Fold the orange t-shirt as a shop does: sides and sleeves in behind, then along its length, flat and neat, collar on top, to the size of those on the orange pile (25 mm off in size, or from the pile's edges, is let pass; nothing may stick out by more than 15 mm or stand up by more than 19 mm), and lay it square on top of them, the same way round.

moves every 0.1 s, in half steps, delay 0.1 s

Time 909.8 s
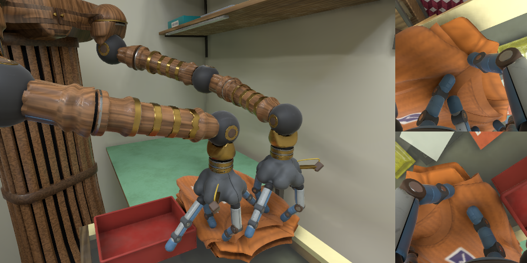C516 R511608393498600505445494583033t500475679i646500657m500527680r356500659e419508350 L553608410498600505574505432032t500525679i645500659m500474680r354500658e505517497

R502504493t500506499m500500499r498500498 L503502497t500494499m500507499
R504504492t500506500 L503502495t500495500
R504506492t500505500 L503502495t500496500m500501499
R504504492t500505500 L503502497t500496500
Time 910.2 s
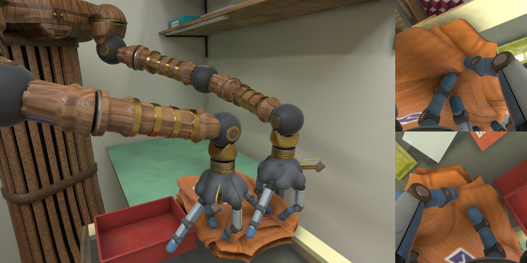C516 R512608391498600505445494583027t500482679i646500657m500529679r357500660e420509350 L554608409498600505574505432022t500518679i645500659m501476680r354500658e504517495

R504504492t500505500 L503504497t500496500
R504504492t500505500 L505504496t500496500
R504504492t500505500m500498499 L505502496t500495500m499502499
R504506489t500505500e509500508 L505504496t500495500m499502499
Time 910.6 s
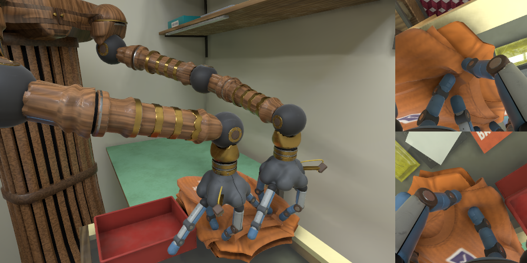C516 R513608390498600506445494583022t500489679i646500657m500531680r357500660e420509351 L555608408497600505574506432020t500513679i645500659m501473680r354500658e504516493

R504506492t500505500 L505504496t500495500
R504506492t500505500m500498499 L505504496t500495500
R504506492t500506501 L503504497t500495500m499503499
R504506492t500507500m500494498 L502506496t500494501m500503499
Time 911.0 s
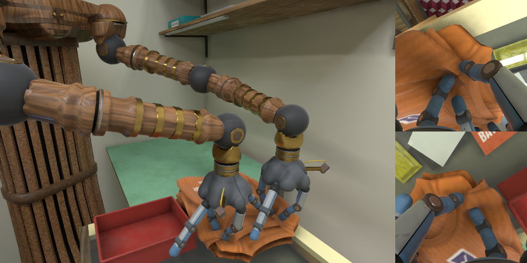C516 R514608389498600506445494583020t500495680i646500657m500534680r357500660e421508351 L556608407497600506574506432017t500507679i645500659m500471680r354500658e503516490

R502506493t500508494i495500504m500483493r500499500 Lt500494500m500504498
Rt500512490i493500506m500474489r504500503 Lt500493495i499500500m500514494r503500502
Rt500511489i492500506m500475488r508500506 Lt500489491i496500503m499523490r507500506
Rt500508493i492500506m501481491r508500506 Lt500488490i493500506m499526487r508500506
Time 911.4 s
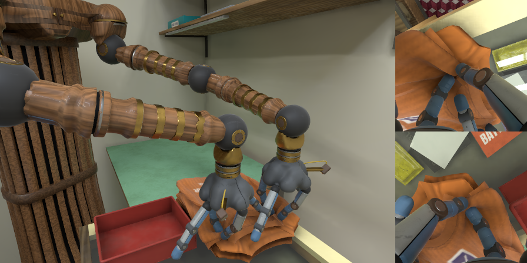C516 R514609388498600505445494583002t500502675i640500662m499524676r364500666e421509351 L556608407497600506574506432001t500498676i640500663m501478677r357500660e502516490

Ri492500506r505500504 Lt500492493i493500505m499519490r508500506
Ri492500505r501500501 L500500503i495500504r508500506
Ri492500505 Lt500491494i495500503r508500505
Ri492500505r501500500 Li494500504r508500505
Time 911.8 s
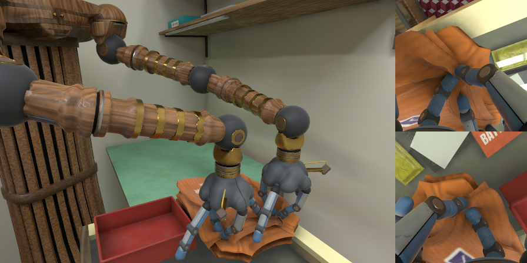C516 R514609388498600505445494584002t500502675i629500670m499523676r370500670e420508351 L556609407498600505574505432000t500500675i631500669m501480676r369500668e502516490

Ri492500505 Lr508500505
R497498500i491500505 L498498504i494500504r508500505
R498494501i491500504r497500498 L498494504r509500505
R498488501497500500500i493500503 L498488504497500500500i497500501r509500504
